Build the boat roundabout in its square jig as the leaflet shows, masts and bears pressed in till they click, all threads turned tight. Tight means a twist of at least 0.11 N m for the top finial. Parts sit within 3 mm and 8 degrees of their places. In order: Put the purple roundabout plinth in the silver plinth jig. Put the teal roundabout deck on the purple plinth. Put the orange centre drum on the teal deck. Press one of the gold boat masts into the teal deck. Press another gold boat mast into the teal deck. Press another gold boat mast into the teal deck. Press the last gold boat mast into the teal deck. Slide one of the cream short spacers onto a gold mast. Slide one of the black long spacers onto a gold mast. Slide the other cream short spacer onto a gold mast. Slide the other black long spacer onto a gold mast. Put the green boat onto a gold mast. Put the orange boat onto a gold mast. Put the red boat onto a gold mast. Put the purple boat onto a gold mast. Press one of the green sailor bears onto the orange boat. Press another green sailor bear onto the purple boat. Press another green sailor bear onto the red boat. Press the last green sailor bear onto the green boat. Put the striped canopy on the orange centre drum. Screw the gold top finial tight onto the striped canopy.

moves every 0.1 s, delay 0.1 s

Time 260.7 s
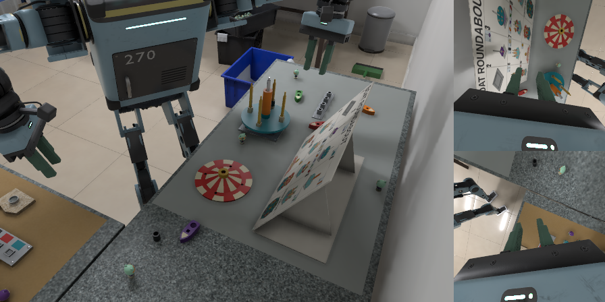C541 R408631385526597503512500401030e328583424 L553606448485597479418500557030e578574532

hold
hold
L495504496
L487508491
L478514484499500501500
L471519479498499501510
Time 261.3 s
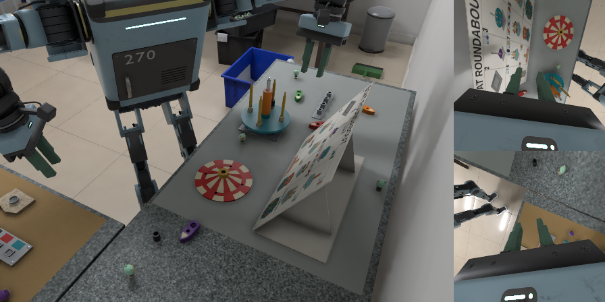C541 R407631385526597503512500401030e328583424 L551608446485597479418500557030e577574530

L465523475498499501500
L461525472497499502500e493501470
L460526471497499502500e492502469
L459527471497499502500e490503466
L459527471497499502500
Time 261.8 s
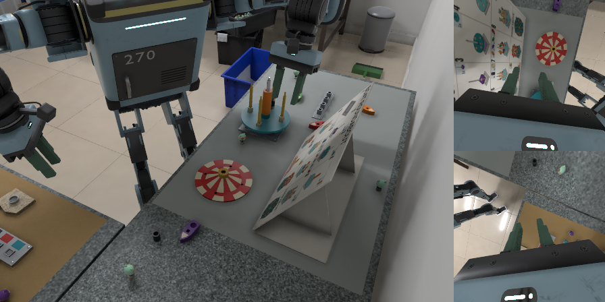C541 R407631385526597503512500401030e328583424 L532620433483595475417500556040e575575516

L460526471497499502500
L460525471497499502500
L460526471497498502500
L460526471497498502500e478507465
L460526471497499501500
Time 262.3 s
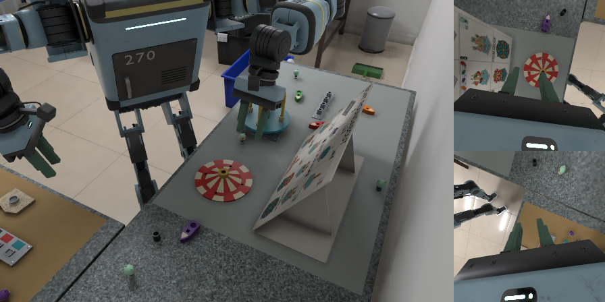C541 R407631385526597503512500401030e328583424 L510635417480594470416499554040e566580496

L460526471496499501500
L460528472497499502500
L461526471497499502500
L461526471497499502500
L460526471496499501500
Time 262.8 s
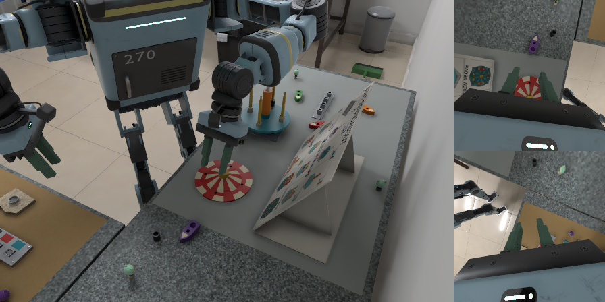C541 R407631385526597503512500401030e328583424 L489649401478591466415499552040e551587478

L460525471496498501500
L460525471497498502500e459517476
L462526471497499502500
L464525473497499501500
L467521475
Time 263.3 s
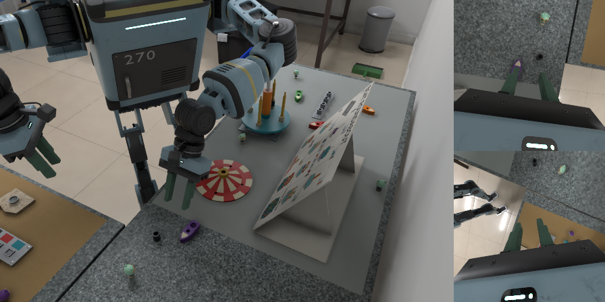C541 R407631385526597503512500401030e328583424 L467663386476589460413499550040e530597464

L475516481498499500500
L484510488
L494505494
hold
hold
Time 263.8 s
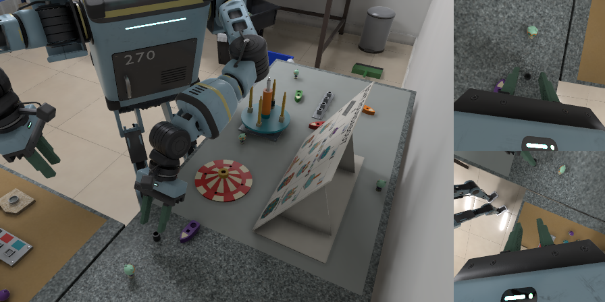C541 R407631385526597503512500401030e328583424 L455671377477588458413500549040e514605460

hold
hold
L500507501
L500514503
L500522503500500501500
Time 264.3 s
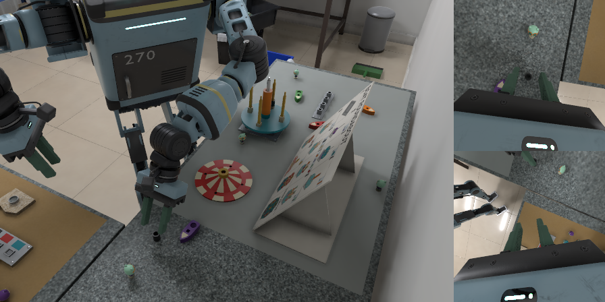C541 R407631385526597503512500401030e328583424 L455673378477588458413500549040e514605460

L500525501
L500521501
L500514500500500500460
L500507500
hold
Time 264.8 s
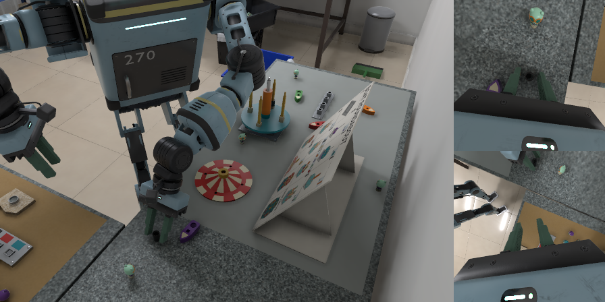C541 R407631385526597503512500401030e328583424 L455683378476587458413499549028e512612461

hold
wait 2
L501499500
L502494502500501500500
L505489506500502500500
L511487515500506500500
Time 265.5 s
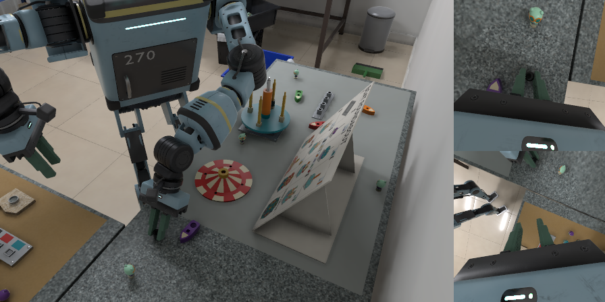C541 R407631385526597503512500401030e328583424 L456681379476587458413500550016e513611461

L518487526500512500500
L525486534500519500500
L528484540501524500500
L529483543501527500500
L529483544501527500500
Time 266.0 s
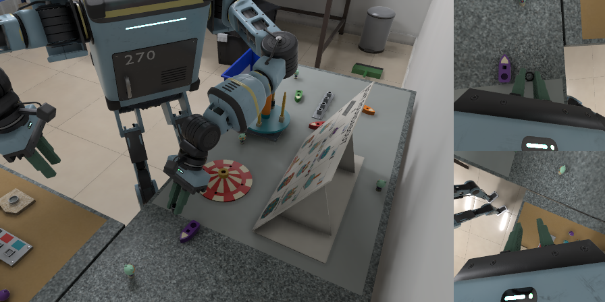C541 R407631385526597503512500401030e328583424 L467673395465587467432500573016e534606467

L529483543501527500500
L529483543501528500500e536493528
L529483544500528501500e533493529
L530483544500527501500
L531484544501527500500
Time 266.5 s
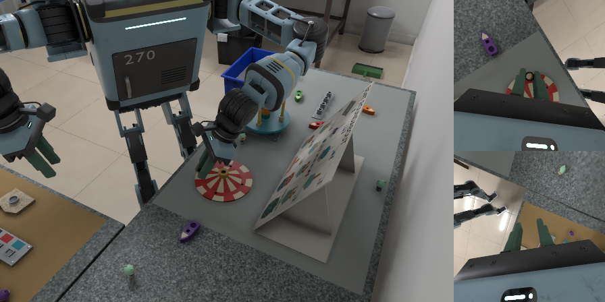C541 R407631385526597503512500401030e328583424 L483664418453587487475501597016e556602482

L531484544501528500500
L531483544501528500500
L532483544501527500500
L532483544501527500500
L533483544501528500500
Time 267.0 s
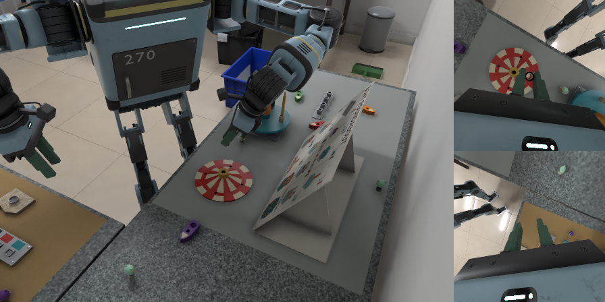C541 R407631385526597503512500401030e328583424 L500655442453587511524501597016e568599497

L533483544501528500500e513489525
L533483544501527500500e512488526
L533482544501527500500e511490527
L533483543501527500500e510492527
L532484539501525500500
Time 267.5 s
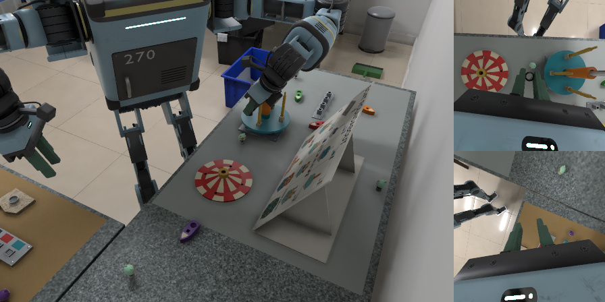C541 R407631385526597503512500401030e328583424 L517646465464588532568501574016e575594512

L528486535501521500500
L521489526500513500500
L514493517500507500500
L507496509
L502499503501501500500
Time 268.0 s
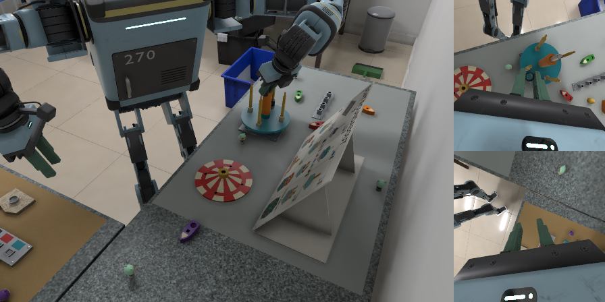C541 R407631385526597503512500401030e328583424 L528640480474588540585501553016e579592525

hold
hold
hold
L497501504
L494503509501500500500
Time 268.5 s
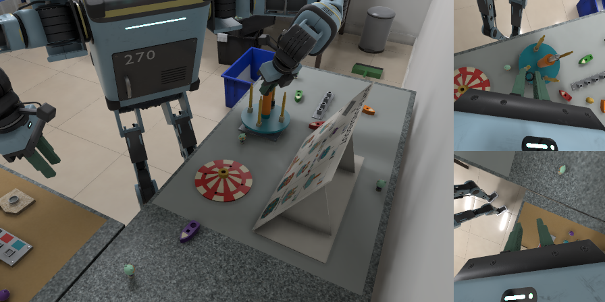C541 R407631385526597503512500401030e328583424 L528640480474587541585500553016e579592526

L493507511501500501500
L493511511501500502500
L496512507
L498513502
L500513500
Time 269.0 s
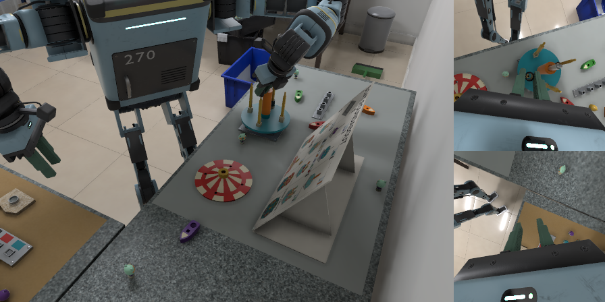C541 R407631385526597503512500401030e328583424 L525645485472586542585501553016e579594528

L500513500e500502500
L500517500e500501499
L500522500e499506497
L500528500
L500532500
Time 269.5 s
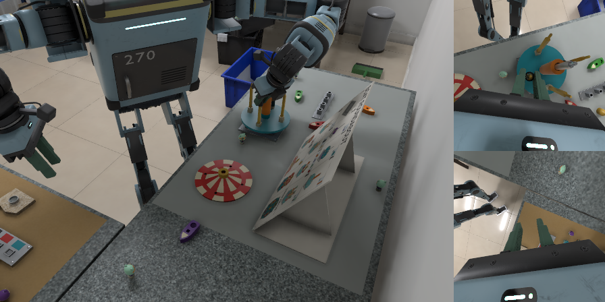C541 R407631385526597503512500401030e328583424 L525655485472586542585501553016e579597527

L500533500
L500530500
L500522500
L500514501
L501507500
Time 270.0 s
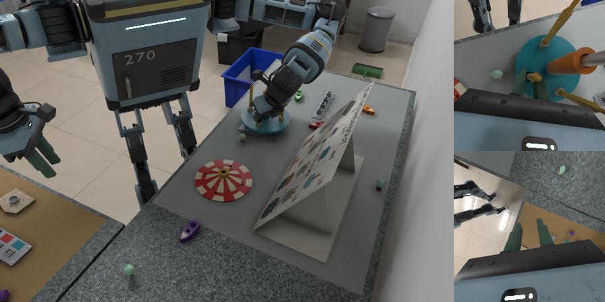C541 R407631385526597503512500401030e328583424 L525669484472586542585501553016e579604526

hold
L500500500
hold
hold
L500500500500500500514
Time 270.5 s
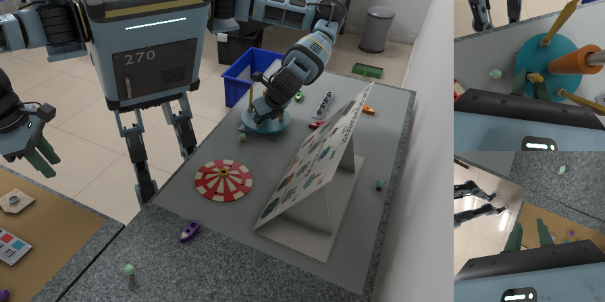C541 R407631385526597503512500401030e328583424 L525671485472586542585501553016e578604526

hold
hold
hold
L500497500
L500491500
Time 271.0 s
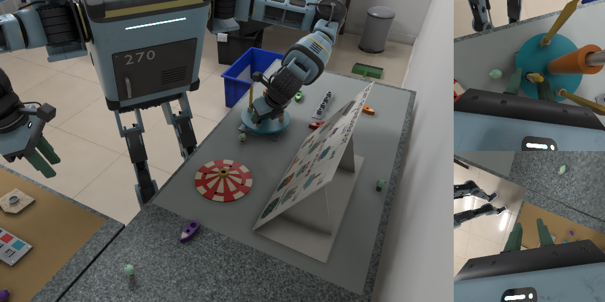C541 R407631385526597503512500401030e328583424 L525670485472586542585501553030e578604526

L500482500
L500471500e501486501
L500461499
L500454499
L500450500
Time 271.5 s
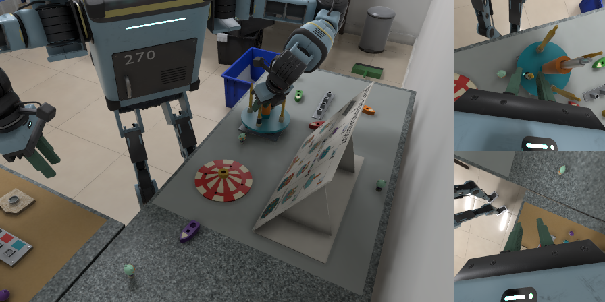C541 R407631385526597503512500401030e328583424 L525656484472587542585501553030e579599527

L499448500
L500449500e500480500
L500453500e499478499
L500460499
L500471499
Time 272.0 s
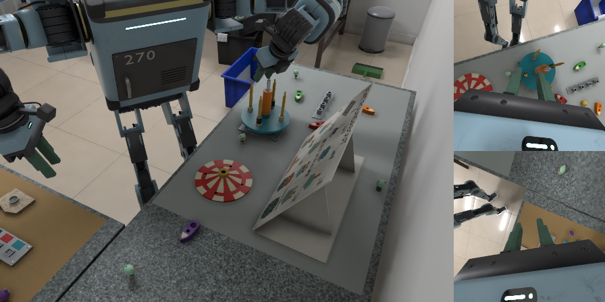C541 R407631385526597503512500401030e328583424 L525629485473587542585501553030e579589528

L500484500
L500493500
hold
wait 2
B500501505
B501504516
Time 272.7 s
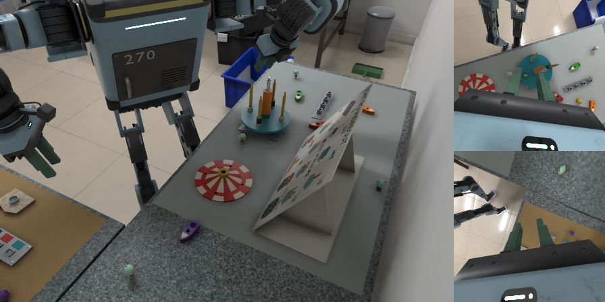C541 R407631385526597503512500401030e328583424 L525623485473586542585501553030e579586527

B502508530
B503512542
B504515553
B504517562
B504519569
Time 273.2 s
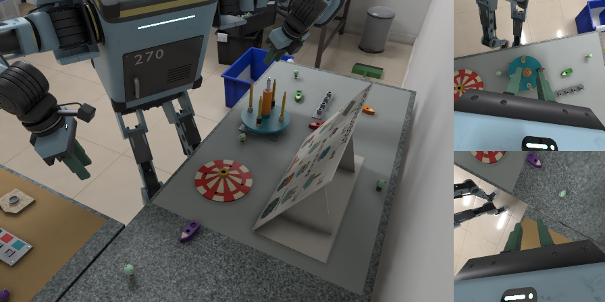C541 R429631384525597507524500403030e346583413 L534623497468586539578501563030e582586546

B505520574
B505520577
B504520576
B504520573
B504519568
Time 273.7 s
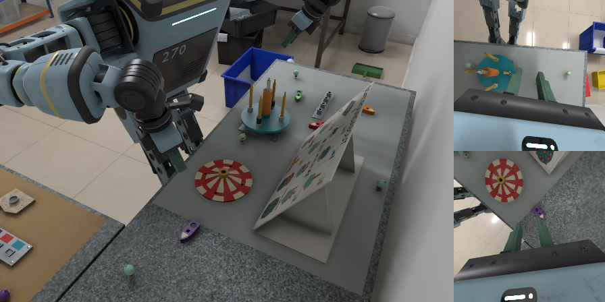C541 R479631391522597513549501413030e390583397 L549623528458586528558501582030e582586589

B504517561
B503514551
B503510540
B502507527
B501503514
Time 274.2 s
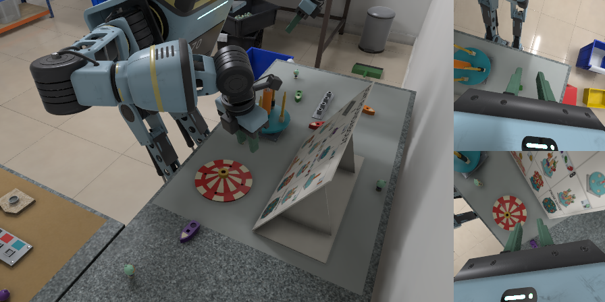C541 R515631406519597517567500425030e427583393 L554623555453586519539501592030e573586621

hold
hold
hold
hold
hold
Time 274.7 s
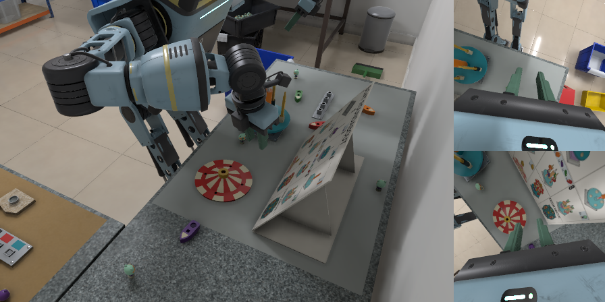C541 R518631408519597518568500427030e431583393 L554623558453586518537501593030e572586624

hold
hold
L502507497
L505516493500499500500
L509527488500498499500
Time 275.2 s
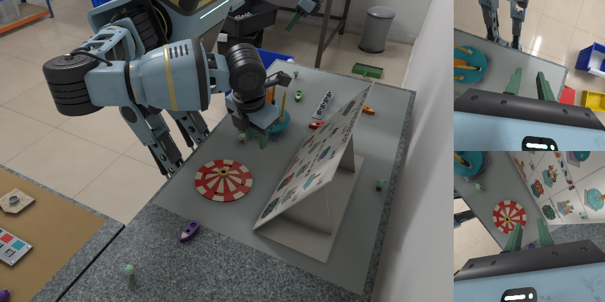C541 R518631408519597518568500427030e431583393 L554624558453586518537501593030e572586624

L512536484500497499540
L513543481500497499540
L515548479500497498540e508516481
L515550478499496498539e507516481
L515550479499496498500e506519481
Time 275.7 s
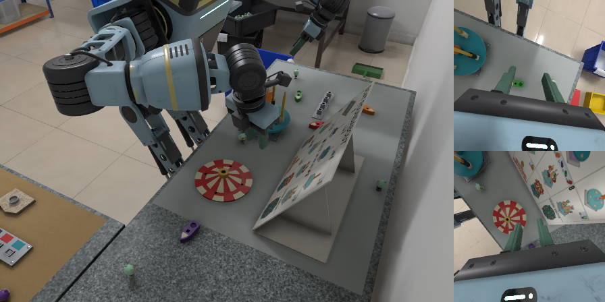C541 R518631408519597518568500427030e431583393 L561644549453587516532500595062e576594617

L513548482500496498500e505520481
L511544485500497498500e504517482
L507534490
L504523495499499499500
L501511498
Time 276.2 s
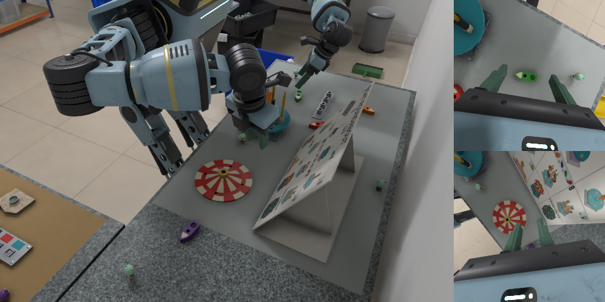C541 R518631408519597518568500427030e431583393 L567668540454588513527499596086e578603607

hold
hold
hold
hold
L501506500
L501514500
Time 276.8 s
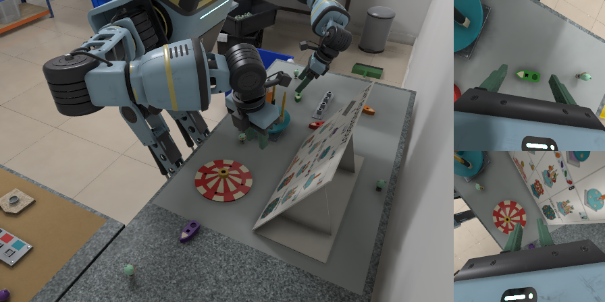C541 R518631408519597518568500427030e431583393 L567671539455588512526500597086e578605607

L500522501
L500525501
L500522501
L500515500
L500507500
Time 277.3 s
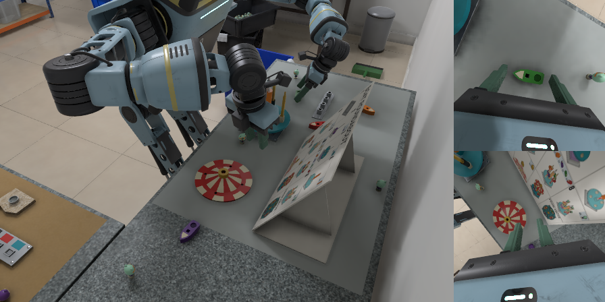C541 R518631408519597518568500427030e431583393 L568681540454588512526500597086e578610605

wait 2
L500500500500500500460
L500500500500500500460
L500500499500500500460
hold
L500500500
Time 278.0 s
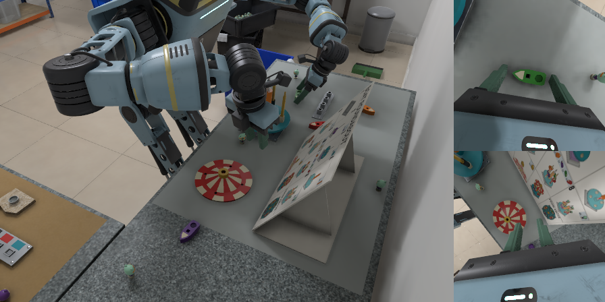C541 R518631408519597518568500427030e431583393 L568683539455588512526500597082e578610605

L500500501500500500460
L500500500500500500490
L500500500500500500490
L499497499500500500490
L499490497
L497483490500501500500
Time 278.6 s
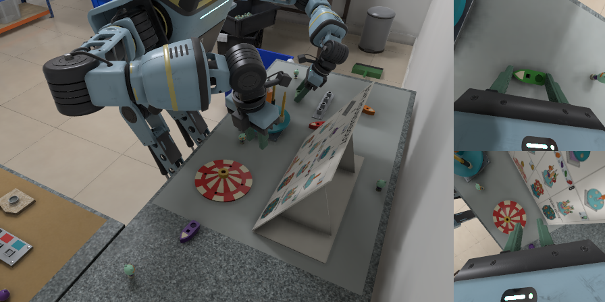C541 R518631408519597518568500427030e431583393 L567683539455588512526500597064e578610605

L493478480500502500500
L490473470500504500500e506488474
L487468464500505500500
L487465461500505500500
L486465461500505501500
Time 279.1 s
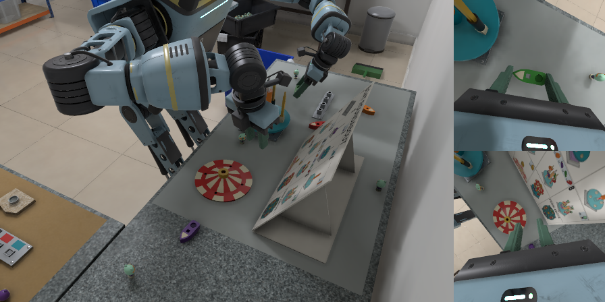C541 R518631408519597518568500427030e431583393 L563670527456588514531500595064e580605595

L486465461500505500500
L486466462500505500500
L486465461500505500500e497482459
L486466461500505500500e494481458
L486469461500504500500e491483458
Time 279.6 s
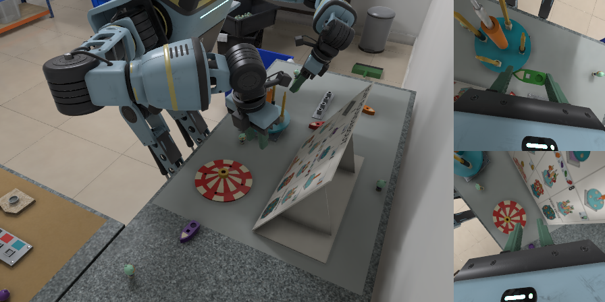C541 R518631408519597518568500427030e431583393 L556651507457588519540500592064e580598573

L487473462500504500500
L489483469500503500500
L492495479499502500500
L496503489
L499503496
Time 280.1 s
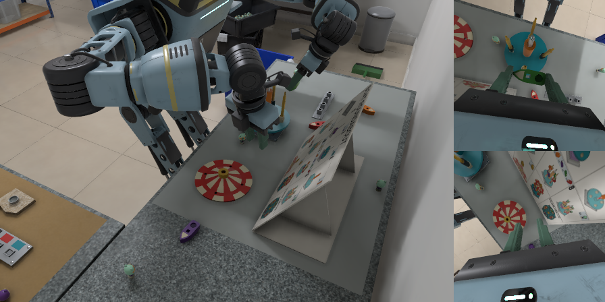C541 R518631408519597518568500427030e431583393 L549639489459588522546500589064e575592554

hold
hold
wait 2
L494503504
L488505507
L488509506
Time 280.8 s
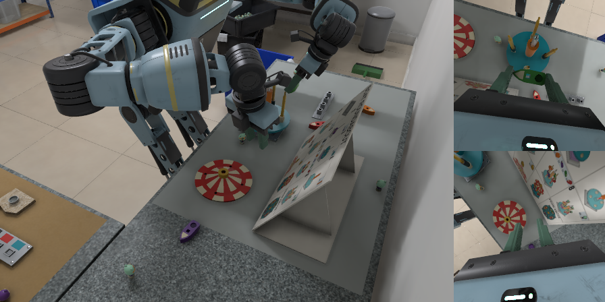C541 R518631408519597518568500427030e431583393 L548641489459588521546500589064e575593554

L492511504499501501500
L496513502
L499512500
L500512500
L500513500
